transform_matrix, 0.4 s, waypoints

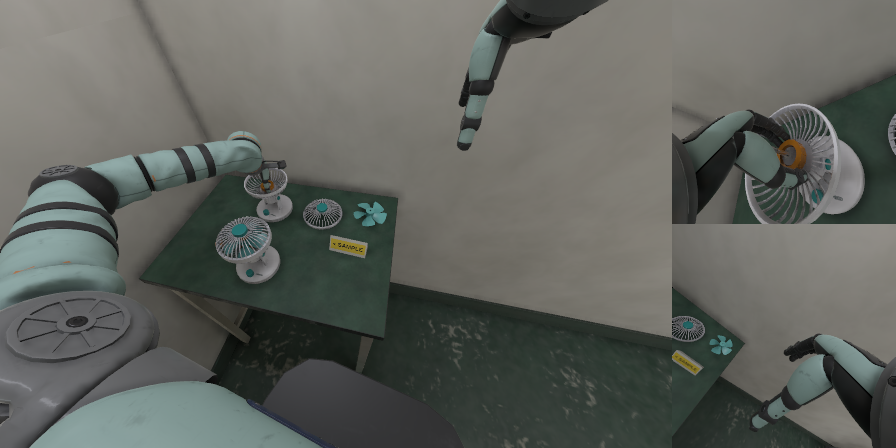R 405 -2 467, 0 0 -100, 100 0 0, 81, tips 13 -10 103, 18 89 104, 3 90 105. L 554 462 114, -1 -2 -100, -80 -60 1, 44, tips 13 -11 104, 18 -67 105, 3 -67 105. Base. Camera 117 33 594, 58 26 -77, 37 -93 -4
right matrix: -0.001 1.000 -0.004 0.405 1.000 0.001 0.001 -0.002 0.001 -0.004 -1.000 0.467; gripper: 0.081; thumb: 0.013 -0.010 0.103; index: 0.018 0.089 0.104; middle: 0.003 0.090 0.105
left matrix: 0.601 -0.799 -0.007 0.554 -0.799 -0.601 -0.015 0.462 0.008 0.015 -1.000 0.114; gripper: 0.044; thumb: 0.013 -0.011 0.104; index: 0.018 -0.067 0.105; middle: 0.003 -0.067 0.105
base: 0.000 0.000 0.000

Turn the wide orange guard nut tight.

right matrix: 0.000 1.000 -0.002 0.404 1.000 0.000 -0.001 -0.002 -0.001 -0.002 -1.000 0.467
left matrix: 0.999 -0.038 -0.007 0.555 -0.038 -0.999 -0.002 0.464 -0.007 0.002 -1.000 0.114; gripper: 0.045; thumb: 0.012 -0.011 0.104
